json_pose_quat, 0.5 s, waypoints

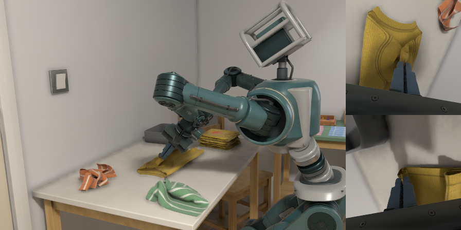R 492 -87 820, 63 0 -78, -78 0 -63, 3. L 442 159 840, 63 1 -78, 78 0 63, 2. Base. Camera -171 1264 1237, 45 -87 -19, -89 -45 -4
{"right": {"position": [0.492, -0.087, 0.820], "rotation": [0.235, -0.666, 0.668, -0.236], "gripper": 0.003}, "left": {"position": [0.442, 0.159, 0.840], "rotation": [0.231, 0.665, 0.668, 0.241], "gripper": 0.002}, "base": [0.000, 0.000, 0.000]}

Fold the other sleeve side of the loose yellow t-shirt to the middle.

{"right": {"position": [0.494, -0.086, 0.803], "rotation": [0.268, -0.653, 0.655, -0.268], "gripper": 0.000}, "left": {"position": [0.432, 0.160, 0.812], "rotation": [0.265, 0.652, 0.656, 0.273]}}
